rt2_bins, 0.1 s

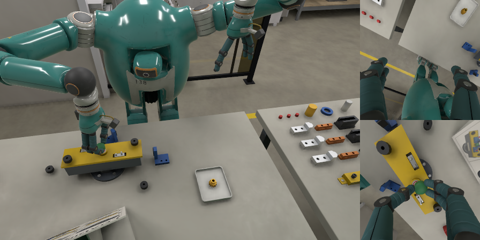R 448 -196 985, 2 -2 -100, 90 -43 3, 18, tips 0 -18 145, 12 16 146, -12 18 146. L 300 270 1152, 1 0 -100, 42 -91 1, 126, tips 0 75 145, 12 -74 147, -12 -74 147. Base. Camera 939 -50 1548, -69 15 -70, 20 98 2

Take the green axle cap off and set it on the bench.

0 132 129 126 128 127 88 250 128 130 127 128 127 127 128 126 127 128 128 128 128 128 128 0 128 128 128 128 128 128 128 128 128 128 128 128
